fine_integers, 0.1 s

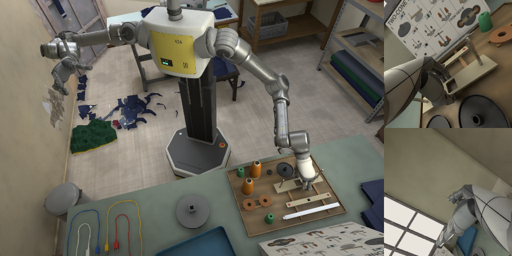R 532 -181 607, 23 97 8, 97 -22 -5, 104, tips 9 -10 133, 25 112 135, 7 113 135, -11 113 131. L 365 715 25, -2 7 -100, -81 -58 -2, 41, tips 14 -23 134, 26 -80 135, 7 -81 135, -10 -44 69. Base. Camera 965 495 1104, -54 -29 -79, -37 92 -9
53207,-18148,60677,-13318,-10007,-13777,10370,876,-995,13308,2490,11223,13493,653,11267,13535,-1139,11306,13135,36453,71490,2544,-27434,14122,826,4074,1410,-2339,13409,2553,-8012,13544,667,-8053,13497,-1036,-4377,6881,0,0,0

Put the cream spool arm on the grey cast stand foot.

53223,-18137,60680,-13310,-10010,-13787,10370,877,-993,13309,2491,11221,13493,655,11266,13535,-1140,11305,13136,36485,71464,3430,-27430,14126,821,2574,1610,-4939,12709,2453,-6512,13244,667,-6653,13097,-1036,-4377,6581,-5,-3,-5
